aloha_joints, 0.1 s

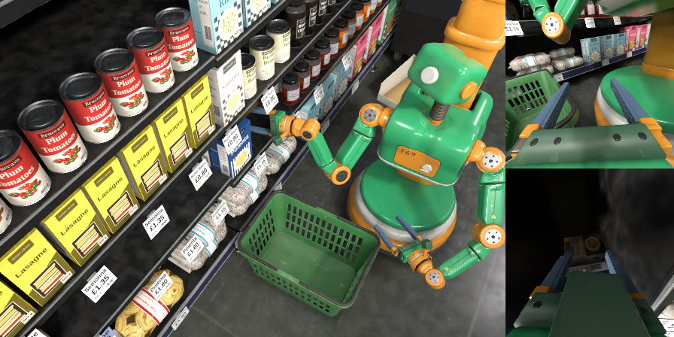R joints 38 5 41 130 -48 -72 100, 277 -540 530, 14 -98 -16, 17 18 -97, 62. L joints 40 29 -72 58 -38 89 -120, 244 2 281, -52 -85 -7, -85 52 -4, 80. Torso joints 195. Camera 1073 68 1501, -50 -38 -78, -55 83 -4
[0.702, 0.502, -1.248, 1.017, -0.661, 1.545, -2.103, 1.00, 0.666, 0.087, 0.716, 2.260, -0.844, -1.264, 1.740, 0.78, 0.195]

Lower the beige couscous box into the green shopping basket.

[0.702, 0.502, -1.248, 1.017, -0.661, 1.545, -2.103, 1.00, 0.743, 0.120, 0.812, 2.262, -0.704, -1.314, 1.735, 0.77, 0.196]
